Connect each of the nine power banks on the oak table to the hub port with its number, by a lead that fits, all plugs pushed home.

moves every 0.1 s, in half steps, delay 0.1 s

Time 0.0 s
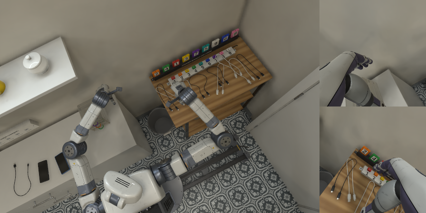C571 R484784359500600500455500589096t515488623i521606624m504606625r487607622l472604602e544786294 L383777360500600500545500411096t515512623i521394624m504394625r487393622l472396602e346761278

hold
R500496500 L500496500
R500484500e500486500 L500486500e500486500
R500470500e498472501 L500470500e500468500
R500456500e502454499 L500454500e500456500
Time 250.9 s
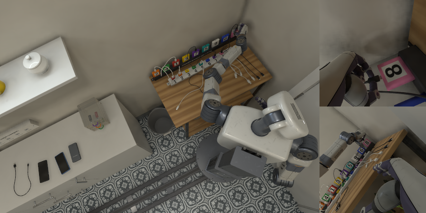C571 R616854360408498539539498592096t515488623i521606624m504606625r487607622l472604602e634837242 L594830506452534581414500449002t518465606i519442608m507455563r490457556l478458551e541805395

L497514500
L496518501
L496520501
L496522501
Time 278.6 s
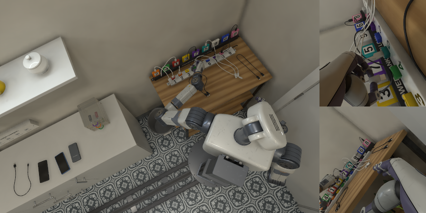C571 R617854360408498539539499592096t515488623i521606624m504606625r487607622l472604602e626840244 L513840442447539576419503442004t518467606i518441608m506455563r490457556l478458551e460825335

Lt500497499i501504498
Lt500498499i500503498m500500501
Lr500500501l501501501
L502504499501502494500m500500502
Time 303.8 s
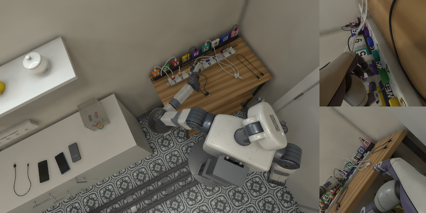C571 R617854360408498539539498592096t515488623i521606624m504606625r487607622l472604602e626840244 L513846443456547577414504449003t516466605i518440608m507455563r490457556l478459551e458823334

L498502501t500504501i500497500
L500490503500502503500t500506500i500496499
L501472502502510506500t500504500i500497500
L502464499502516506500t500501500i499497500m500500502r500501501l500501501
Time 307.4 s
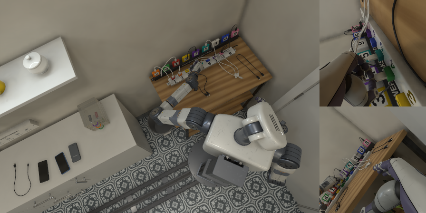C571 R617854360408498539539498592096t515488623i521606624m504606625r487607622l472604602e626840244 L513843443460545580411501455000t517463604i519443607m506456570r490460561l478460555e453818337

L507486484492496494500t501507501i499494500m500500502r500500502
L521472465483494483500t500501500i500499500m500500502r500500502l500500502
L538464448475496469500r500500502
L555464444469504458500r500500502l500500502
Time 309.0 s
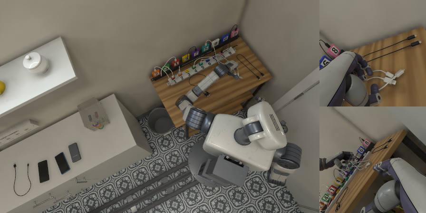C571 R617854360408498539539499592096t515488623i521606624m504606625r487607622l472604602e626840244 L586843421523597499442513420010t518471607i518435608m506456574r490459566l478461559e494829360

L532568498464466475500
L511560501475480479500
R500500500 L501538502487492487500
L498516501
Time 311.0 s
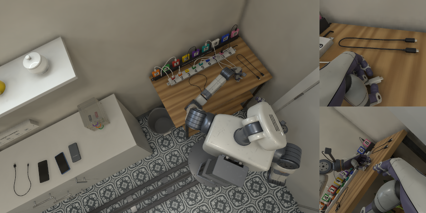C571 R617854360408498539539498592096t515488623i521606624m504606625r487607622l472604602e626840244 L599860418538590479461494408007t518469607i518437608m506456574r490460565l478461559e509835353

Li501505500
Li501505500
Lt500502499i500502499
Lt500498497i500503497m500500498r500500498l501500499
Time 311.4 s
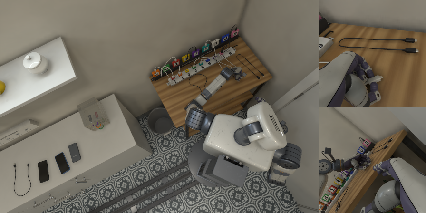C571 R617854360408498539539498592096t515488623i521606624m504606625r487607622l472604602e626840244 L599860418538590478461494408003t518467607i519442609m506456574r490460566l478461559e509835353

Lt501494496i501505496m500500497r500500497l501500497
Lm500500497
Lt501493497i501507497m500500497r500500497
L496498495498500501500m500500497r500500497l501499498
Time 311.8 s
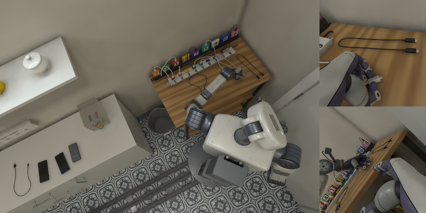C571 R617854360408498539539498592096t515488623i521606624m504606625r487607622l472604602e626840244 L599860418538590478461494408002t518466605i519442607m506456571r490460563l479460557e509835353

L492474496500500503500m500500497l501499498
L476448502508504506500m500500497r500500497l500499498
L449426508520514515500t500496498i501505498m500500497l500500498
L419428509529524520500t500495498m500500497r500499497l500500498
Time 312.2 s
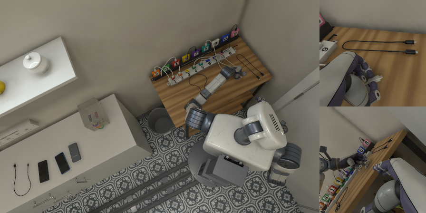C571 R617854360408498539539499592096t515488623i521606624m504606625r487607622l472604602e626840244 L597856418536591479460495408002t518466606i518443607m506456568r490460561l479459554e508834354

L395438508536534519500t500494497i501506497m500500497r500499497l500499498
L380454508538540515500t500493497i501507497m500500497l500499498
L373464508540544511500t501493497m500499498r500499498
L370468508542546507500t501492497i502508497
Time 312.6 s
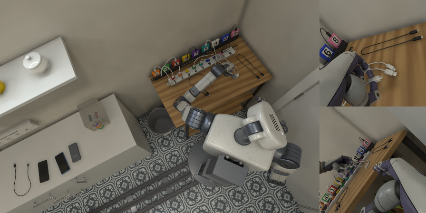C571 R617854360408498539539499592096t515488623i521606624m504606625r487607622l472604602e626840244 L574843420520598498439511421002t518466606i518443608m506456564r490459557l478459552e490829358

L369470507543546506500t501493497m500499499r500499499
L366472506543540506500t501492496r499498499
L366472506543534506500i501508495
L367474505542526507500
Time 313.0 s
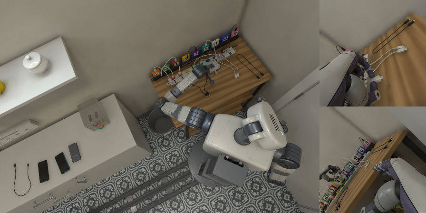C571 R617854360408498539539499592096t515488623i521606624m504606625r487607622l472604602e626840244 L548837423519596522419528448002t518466606i520443609m506455563r490457556l478459551e459816353

L371472507540516511500e397398434
L377472507537506514500e433442421
L377474507535498518500e458478408
L374476507535488523500e473496403
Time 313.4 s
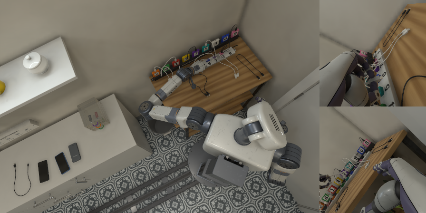C571 R617854360408498539539499592096t515488623i521606624m504606625r487607622l472604602e626839244 L523831425515588545413534465002t518466606i519443608m506455562r489457556l478458551e438797340

L370476508534480529500e485508406
L370476508531476532500e498520412
L368476509529474536500e505524421
L371476510528474537500e508520431
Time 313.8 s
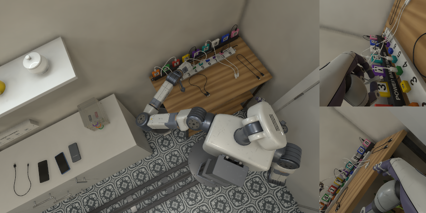C571 R617854360408498539539498592096t515488623i521606624m504606625r487607622l472604602e626840244 L497825427493576564412525461002t518466606i519443608m506455562r489457556l478458551e434798322

L372478511528478537500
L377486517529484538500
L389506531532494539500
L413526542532502536500
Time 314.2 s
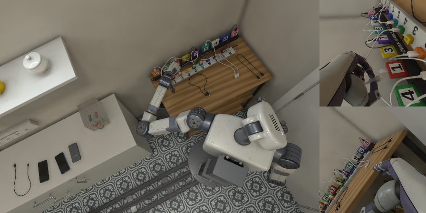C571 R617854360408498539539498592096t515488623i521606624m504606625r487607622l472604602e626840244 L475820430470560574413513453002t518466606i519443608m506455562r489457556l478458551e435799310

L441538545528508528500t501493497i500507496
L468536537522508521500t501495498i500505497
L488522520t501497499i500503498m500500501
Lr500501501
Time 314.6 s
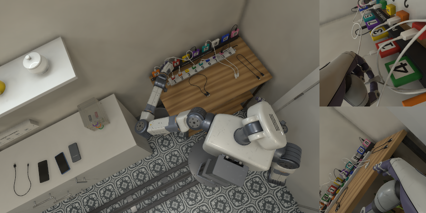C571 R617854360408498539539499592096t515488623i521606624m504606625r487607622l472604602e626840244 L461826439462537585409503458002t518466607i518443608m506455562r489457556l478458551e434797311

Lt500496498i501505498m500501502l500500501
Lr500501502
hold
hold
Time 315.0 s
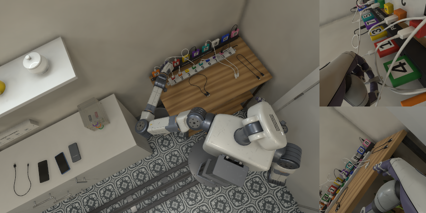C571 R617854360408498539539499592096t515488623i521606624m504606625r487607622l472604602e626840244 L461826439462536585409503458002t518466607i519443608m506456564r490458557l478458552e434797311

hold
hold
Le507514496
Le516530492
Le525544490
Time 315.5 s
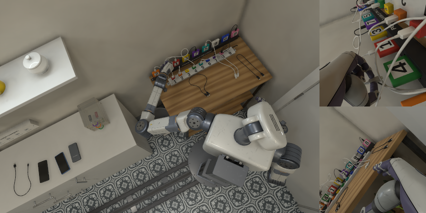C571 R617854360408498539539499592096t515488623i521606624m504606625r487607622l472604602e626840244 L461826439462536585409503458002t518466607i519443608m506456564r490458558l478458552e434798311

Le531550490
Le539558491
Le549566494
L500500500e560572498
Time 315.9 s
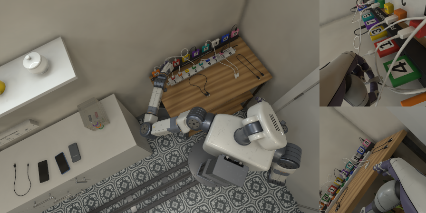C571 R617854360408498539539499592096t515488623i521606624m504606625r487607622l472604602e626840244 L461826439462536585409503458002t518466607i519443608m506456564r490458558l478458552e440808309

L499502498498506501500e542550501
L499508498497516503500
L497512500494528502500e466462509
L496508501491540502500e474472521
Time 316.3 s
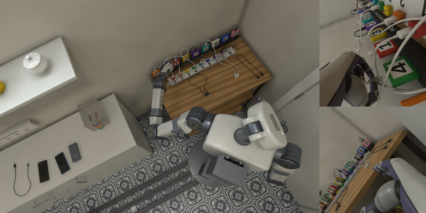C571 R617854360408498539539499592096t515488623i521606624m504606625r487607622l472604602e626840244 L461827439466537587407502463002t518466607i519443608m506456564r490458558l478458552e447816309

L497502500491544502500e491492530
L501498502493540501500t500495498m500500501
L501496502496526501500
L500498500496514501500
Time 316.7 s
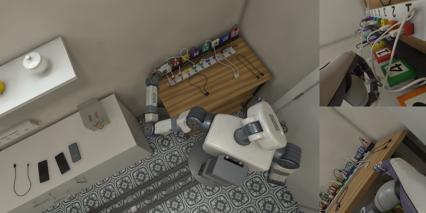C571 R617854360408498539539498592096t515488623i521606624m504606625r487607622l472604602e626840244 L462828439489541590401500488002t518466607i519443608m506456565r490458558l478458552e444813314

L500500500498504501500
hold
hold
L502504499
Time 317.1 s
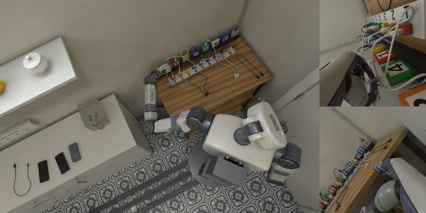C571 R617854360408498539539498592096t515488623i521606624m504606625r487607622l472604602e626840244 L462828439494542590400499494002t518466607i519443608m506456565r490458558l478458552e443812316

L502508499
hold
L500504500
hold
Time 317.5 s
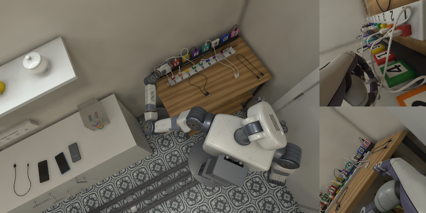C571 R617854360408498539539499592096t515488623i521606624m504606625r487607622l472604602e626840244 L462829439494542590400499494002t517466607i519443608m506456565r490458558l478458552e444812316

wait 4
L500502500t501494497i501506497m500500499l501500500
L500504500r500499499
L500506500m500499498l501500499
L498508501r500499498l500500499
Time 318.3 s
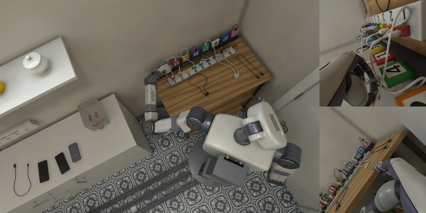C571 R617854360408498539539499592096t515488623i521606624m504606625r487607622l472604602e626840244 L462829439494542590400499494002t517466607i519443608m506456564r490457557l478458552e444813315

L500510500
L500510500t501493497i501507497
Lt501492496i501508496
Lt502491496i502509495
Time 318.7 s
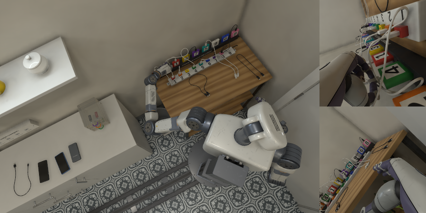C571 R617854360408498539539498592096t515488623i521606624m504606625r487607622l472604602e626840244 L462830439494542590400499494002t517466607i518443609m506455563r490457556l478458551e444813316

Lt502489495i502510494
Lt502488494i502512493
Lt503483491i503516490
Lt503482490i504517489
L498506501
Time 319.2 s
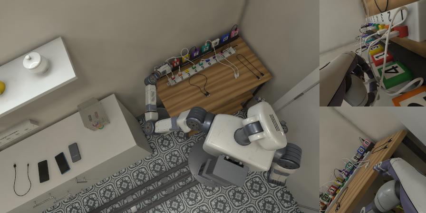C571 R617854360408498539539498592096t515488623i521606624m504606625r487607622l472604602e626840244 L462830439494542590400499494002t516466607i519443609m506455563r490457556l478458551e444813316

L498510501
L498514501
L497516500
L496518501
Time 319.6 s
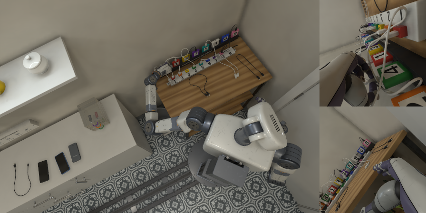C571 R617854360408498539539498592096t515488623i521606624m504606625r487607622l472604602e626840244 L462831439494542591400499494002t516465607i518443609m506455563r490457556l478458551e444814316

L496520501
L496524501
L496524501
L494524502
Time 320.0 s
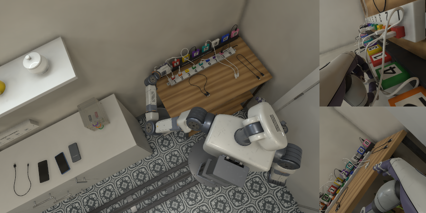C571 R617854360408498539539498592096t515488623i521606624m504606625r487607622l472604602e626840244 L462832439494542591400499494002t515465606i518443609m506455563r490457556l478458551e445814316

hold
hold
hold
hold
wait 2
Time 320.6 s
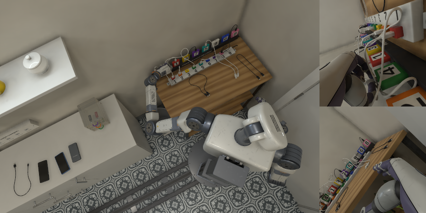C571 R617854360408498539539498592096t515488623i521606624m504606625r487607622l472604602e626840244 L462833439494542591400499494002t514465606i518443609m506455563r490457556l478458551e445815316

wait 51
L498512501i504518488
L498508501t505486492i503514491m500501501r500501501l500500501
L498502501t504496497i501503496m500501505r500501502
L500498500t504505500i500493499m500503508r500502505l501503506
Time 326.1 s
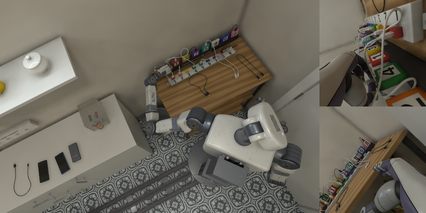C571 R617854360408498539539498592096t515488623i521606624m504606625r487607622l472604602e626840244 L462833439494542591400499494002t514465606i518443609m506455563r490457556l478458551e445815316

L500498500t504507501i499491499m500501508r500502509l501502507
L500496497497500500500t503508502i499490500m500502504
L500486482489500499500t502507501i499495500m500499504l501500504
L505474462477500498500i500499500e462450482
